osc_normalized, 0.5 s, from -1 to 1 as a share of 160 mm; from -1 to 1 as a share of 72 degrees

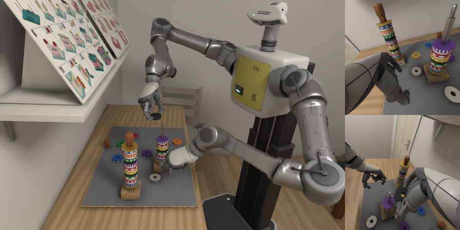R 571 -27 1122, -22 26 -94, 84 53 -5, 28, tips 15 19 123, 17 78 123, 7 49 68, -11 47 60. L 550 140 965, -9 -33 -94, -99 13 4, 39, tips 13 -13 128, 16 -89 129, 7 -47 80, -11 -43 71. Base. Camera 882 816 1569, -38 -82 -44, -92 40 5

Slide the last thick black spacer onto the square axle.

[-0.098, 0.150, -0.011, 0.000, -0.006, 0.000, 0.76, 0.000, 0.006, -0.005, 0.000, 0.000, 0.000, 0.000, 0.000, 0.000, 0.000, 0.000, 0.000, 0.000, 0.000, 0.000, 0.000, 0.000, 0.000, 0.25, 0.000, 0.000, 0.000, 0.000, 0.000, 0.000, 0.000, 0.000, 0.000, 0.000, 0.000, 0.000, 0.000, 0.000, 0.000]
